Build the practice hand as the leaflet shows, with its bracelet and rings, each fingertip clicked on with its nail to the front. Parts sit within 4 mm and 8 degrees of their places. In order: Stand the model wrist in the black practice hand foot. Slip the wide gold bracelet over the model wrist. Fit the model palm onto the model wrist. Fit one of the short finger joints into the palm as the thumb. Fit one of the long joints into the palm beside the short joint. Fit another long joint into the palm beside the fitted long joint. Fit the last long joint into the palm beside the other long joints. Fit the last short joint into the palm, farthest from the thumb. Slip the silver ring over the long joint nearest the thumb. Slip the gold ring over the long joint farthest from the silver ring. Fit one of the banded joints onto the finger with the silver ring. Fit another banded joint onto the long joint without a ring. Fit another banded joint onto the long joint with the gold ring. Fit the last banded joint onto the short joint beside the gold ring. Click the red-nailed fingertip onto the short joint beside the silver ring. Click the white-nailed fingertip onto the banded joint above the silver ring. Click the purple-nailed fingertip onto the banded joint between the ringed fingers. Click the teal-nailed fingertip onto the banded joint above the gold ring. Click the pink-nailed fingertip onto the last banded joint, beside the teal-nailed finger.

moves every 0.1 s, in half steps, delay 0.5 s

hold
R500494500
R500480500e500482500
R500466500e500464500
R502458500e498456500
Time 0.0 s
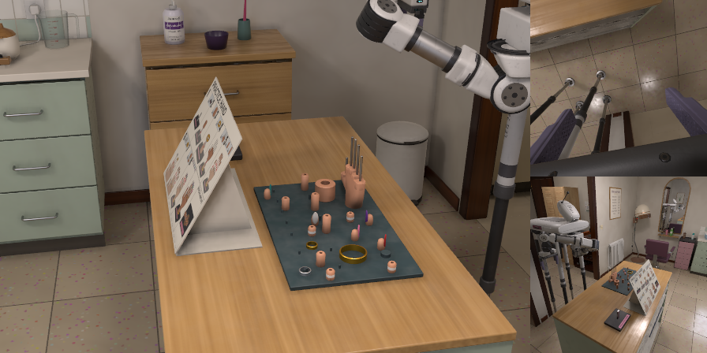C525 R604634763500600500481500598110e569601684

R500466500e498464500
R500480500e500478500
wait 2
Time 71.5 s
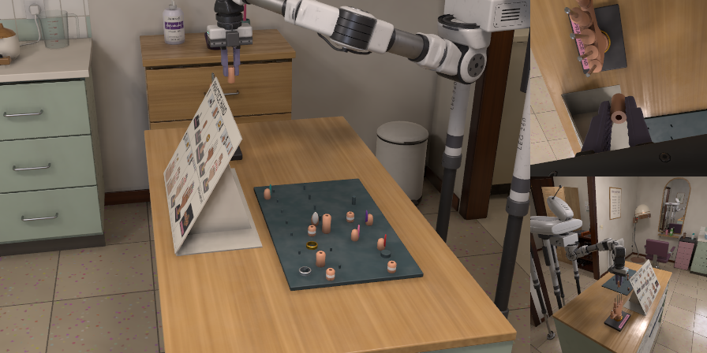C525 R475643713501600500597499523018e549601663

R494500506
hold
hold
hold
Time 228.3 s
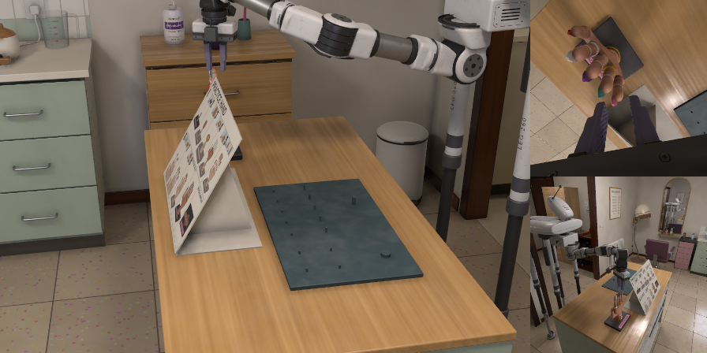C525 R468642718500600500597500477028e542609673

R559496569e500488510
R543496549
R525496529
R512498514
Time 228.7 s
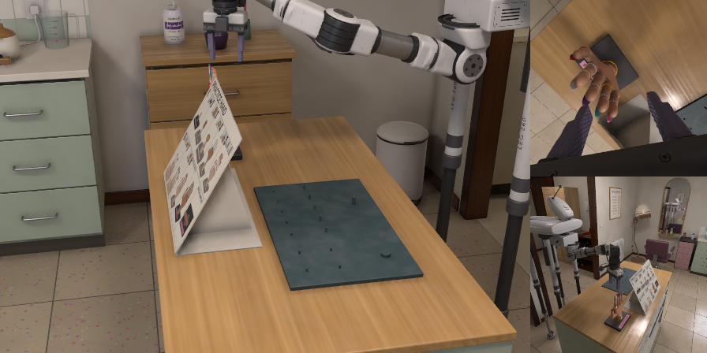C525 R475638727499600500597501477074e543606673

hold
hold
hold
hold
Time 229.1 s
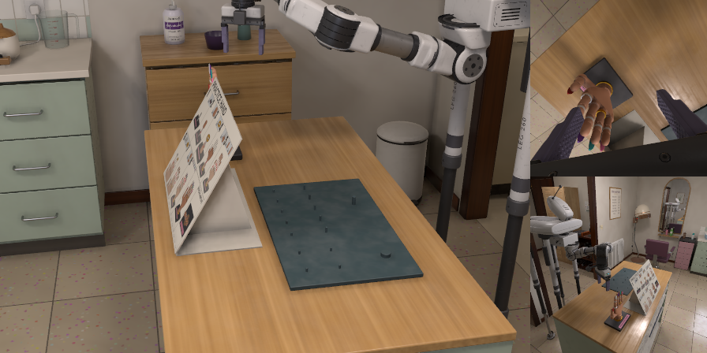C525 R486637740499600500597501477090e543604675

R498492500
R494484500500498500460
R478482496500484500460
R456490491500468500460
R428502484500458500460
R410512482500454500460e487502566
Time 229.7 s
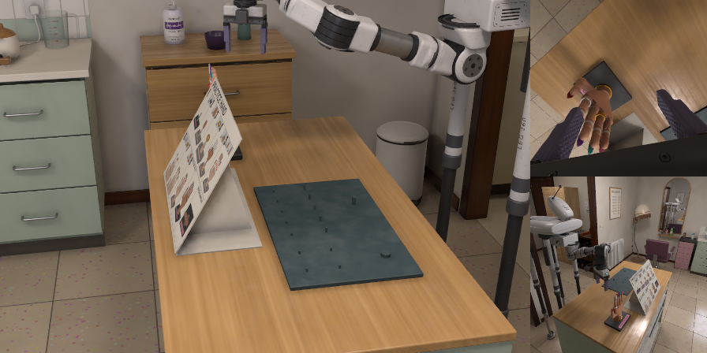C525 R486637741500600500597500477090e543604675

R414522482500452500500e485508570
R430524485498456502500e489510562
R458524491498472502500
R482520496500488502500
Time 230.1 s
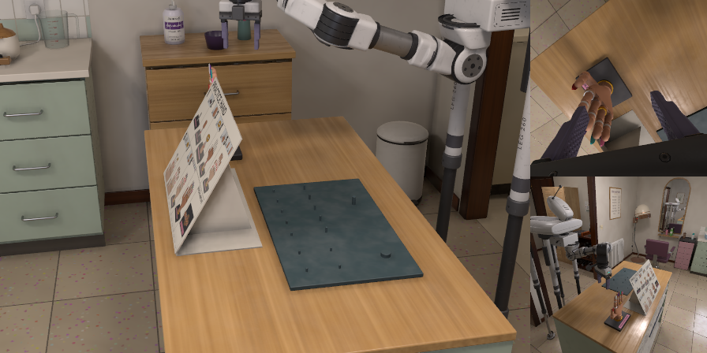C525 R482634740500600500599500488069e542603679

R494514498500496502500
hold
hold
hold
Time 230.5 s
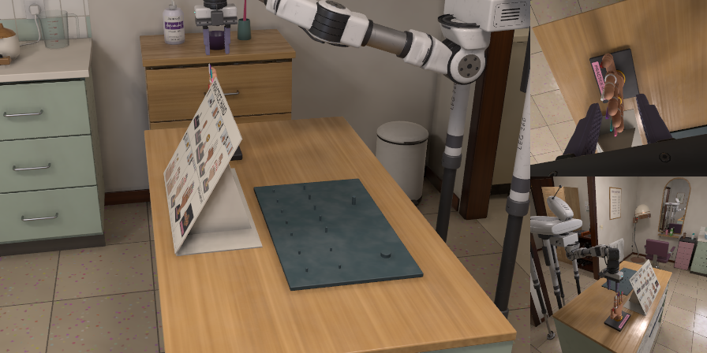C525 R464639736501600500597499523030e539605694

hold
R500512498500498500500
R500524498
R498534498
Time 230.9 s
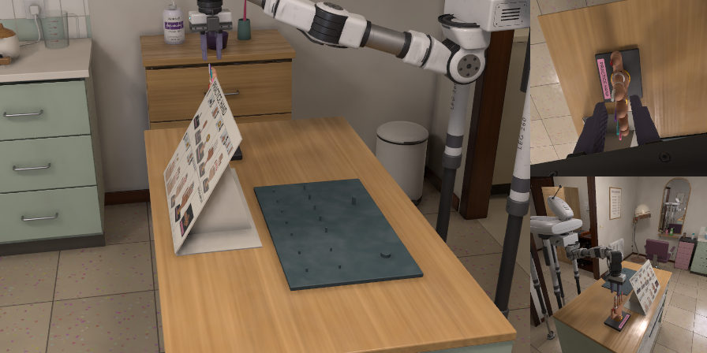C525 R463641736500600500596500526029e539606693

R498536500
R500534500
R500528500500500500471
R500516500
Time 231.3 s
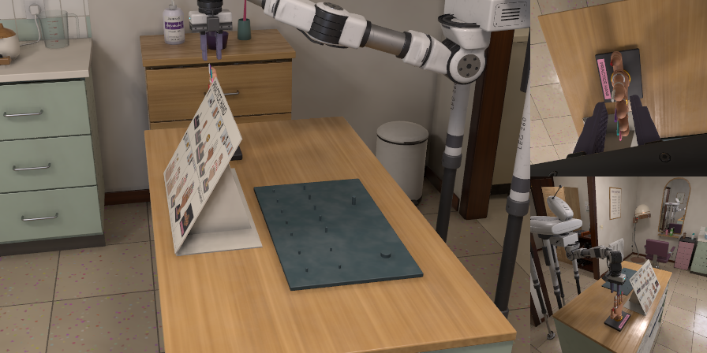C525 R463642736500600500596500527029e539607692

hold
R500502500
hold
hold
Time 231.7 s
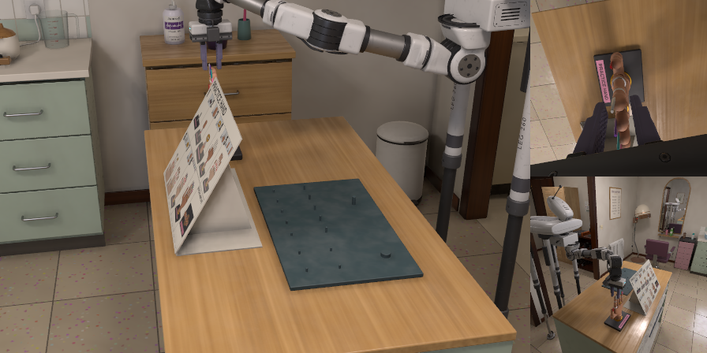C525 R463649735500600500596500527029e538610690

hold
hold
hold
R500500500500492500500
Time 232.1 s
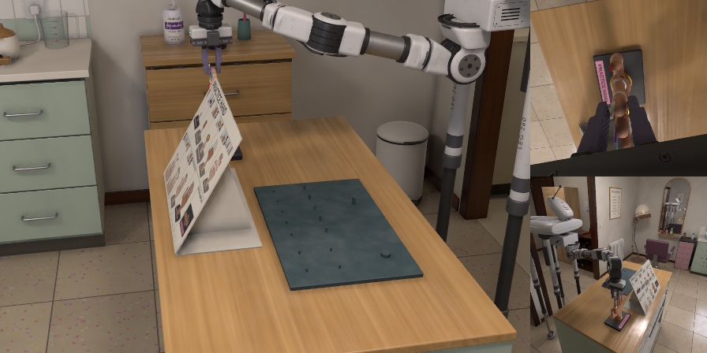C525 R463651735500600500596500527017e538611689

R500500500500486500500
R500500500500482500500
R500500500500480500500e502494500
R500500500500478500500
R500500500500478500500
R500500500500480500500
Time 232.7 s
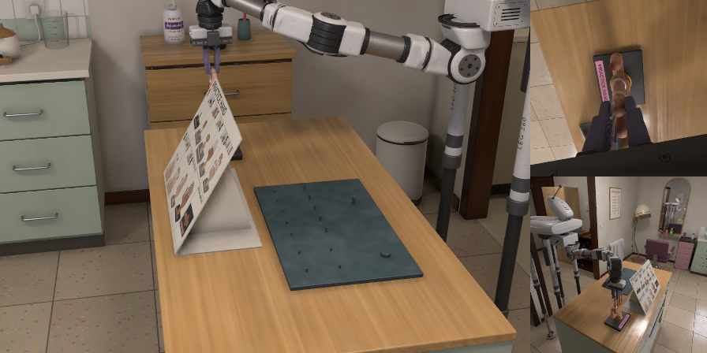C525 R463651735500600500596500529016e538611690

R500500500500482500500
R500500500500486500500
R500500500500490500500
hold
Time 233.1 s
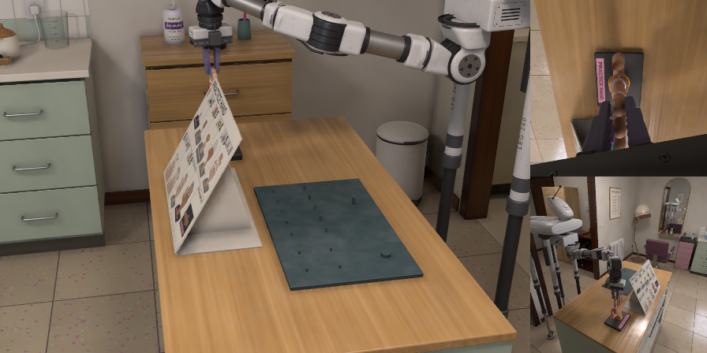C525 R463651735500600500591500542016e538611690

hold
R500498500
R500496500
hold
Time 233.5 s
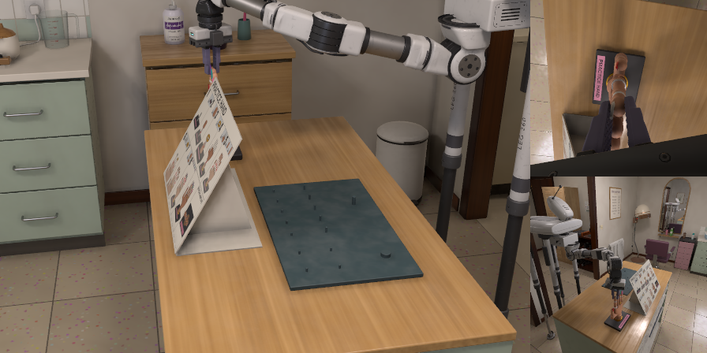C525 R463651735500600500585500553016e538611690

hold
R502496500
R502498500500500500511
R500500500
R500502500
hold
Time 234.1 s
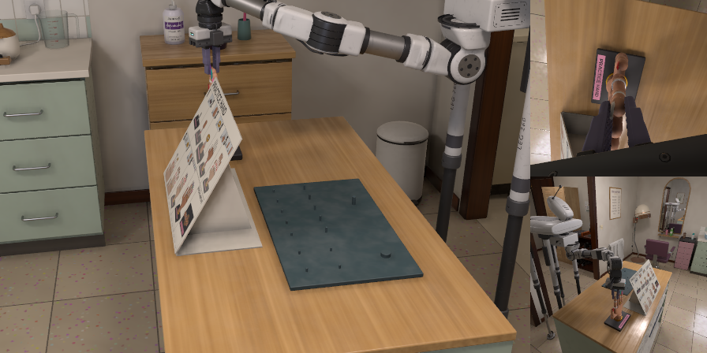C525 R463651735500600500584500555016e538611690

hold
hold
hold
hold
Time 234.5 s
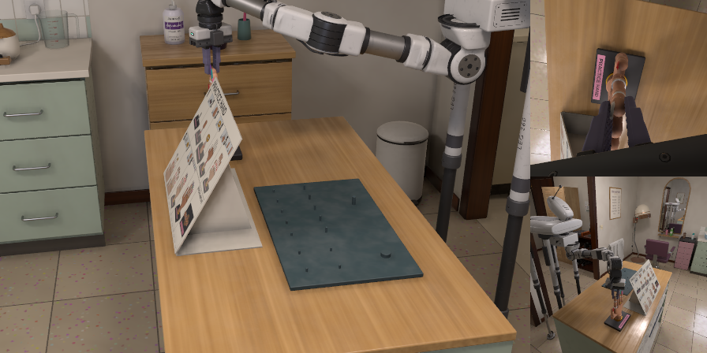C525 R463651735500600500584500555020e538611689

R500488500
R500474500
R502458502
R506452506500500500540
R519454524500500500540e508472512
R537462545500500500540e508472504
R557468569500500500540e508476502
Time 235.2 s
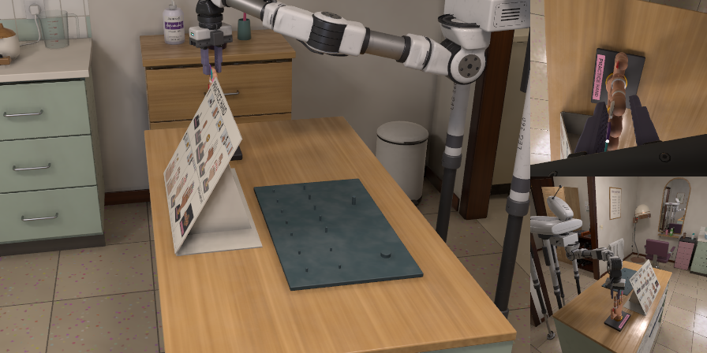C525 R463650735500600500584500555027e538611690

R568472583500500500540
R568476581500500500540
R559480569500500500530
R541486547
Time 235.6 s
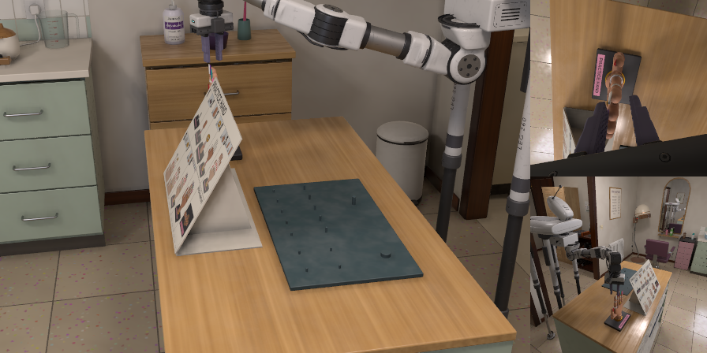C525 R464641737500600500584500555027e539606692

R523494529
R510498512
R504498506
R502498502
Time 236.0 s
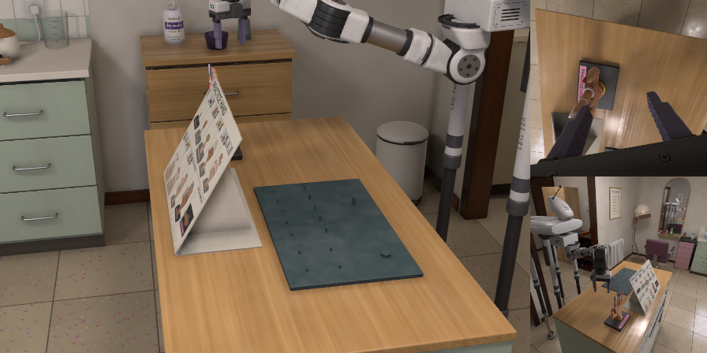C525 R477635753499600500584501555075e540602694

hold
hold
hold
hold
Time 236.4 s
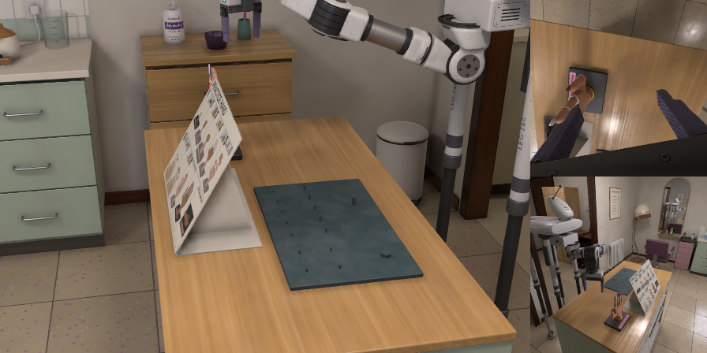C525 R483633760499600500584501555090e541601696

hold
hold
hold
hold
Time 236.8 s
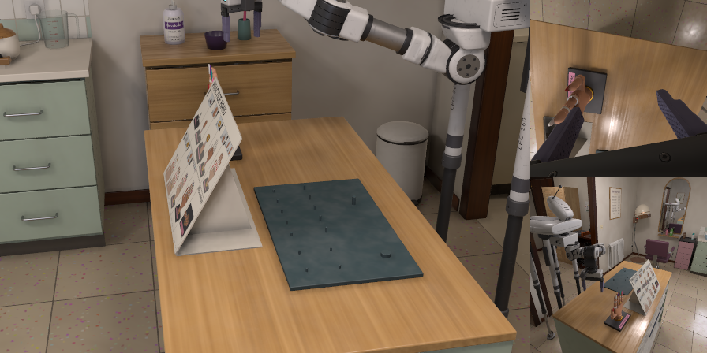C525 R483633760499600500584501555090e541601696

hold
hold
hold
hold
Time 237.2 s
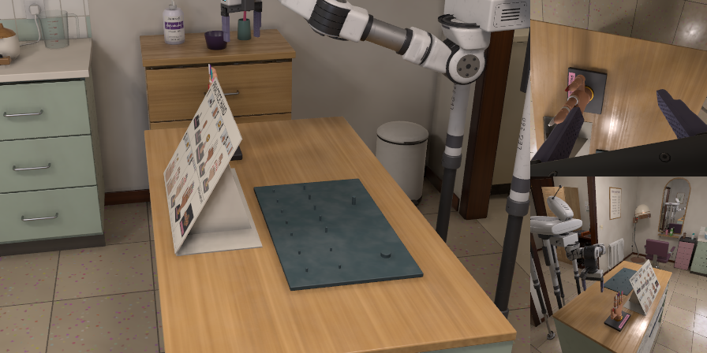C525 R483633760499600500584500555090e541601696

hold
hold
hold
hold
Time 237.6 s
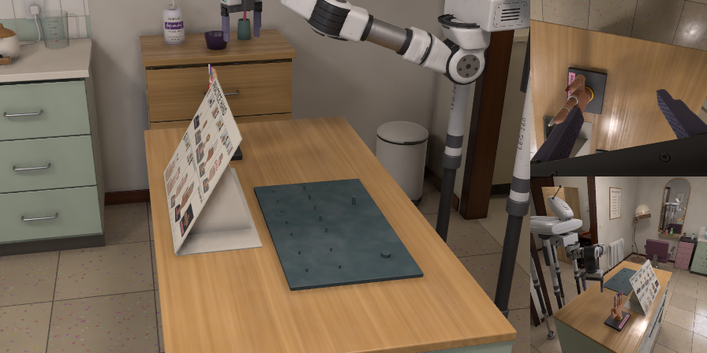C525 R483633760499600500584500555090e541601696

done
